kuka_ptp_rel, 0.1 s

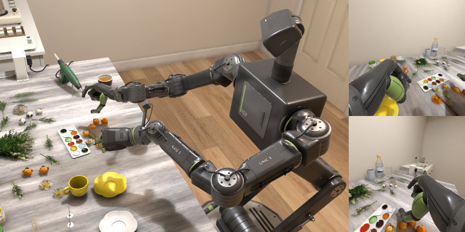R joints 35 44 -29 107 -11 -89 101, 587 -412 124, 67 -18 -72, 22 -88 42, 42, tips 15 7 118, 15 86 119, 6 44 74, -10 40 66, -21 39 60. L joints 76 9 -83 85 21 -47 103, 593 -164 135, 26 -64 -72, -94 0 -33, 0, tips 21 -44 80, 18 -47 124, 6 -44 74, -10 -40 66, -22 -38 60. Torso joints 287. Camera 825 831 990, -36 -72 -59, -91 41 7

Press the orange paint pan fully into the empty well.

END
